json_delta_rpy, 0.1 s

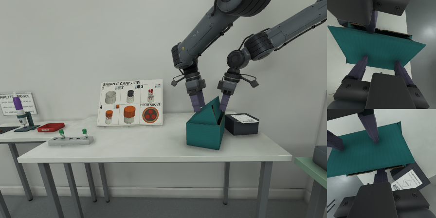R 210 -25 145, 24 6 -97, 24 -97 0, 0. L 291 39 155, -23 -6 -97, -24 97 0, 77. Base. Camera -29 652 330, 64 -73 -25, -76 -65 -6

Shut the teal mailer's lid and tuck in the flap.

{"right": {"position": {"x": -1.2, "y": -0.4, "z": -4.2}, "grip": 0.01}, "left": {"position": {"x": -1.5, "y": -0.4, "z": -1.8}, "grip": 0.83}}
